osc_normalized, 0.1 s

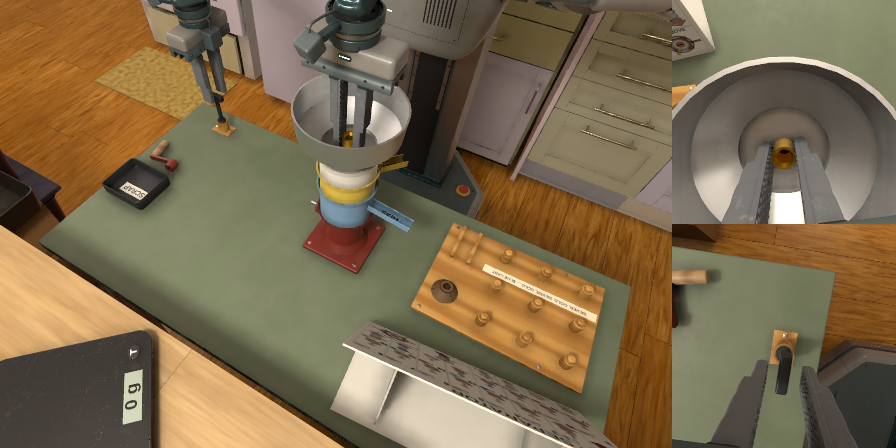R 411 -355 105, 0 0 -100, -100 0 0, 32. L 542 60 267, 0 0 -100, 2 -100 0, 21. Base. Camera 970 275 716, -51 -28 -82, -50 87 2

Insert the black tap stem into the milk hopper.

[0.000, 0.000, 0.000, 0.000, 0.000, 0.000, 0.50, 0.000, 0.000, -0.004, 0.000, 0.000, 0.000, 0.85, 0.000, 0.000, 0.000]
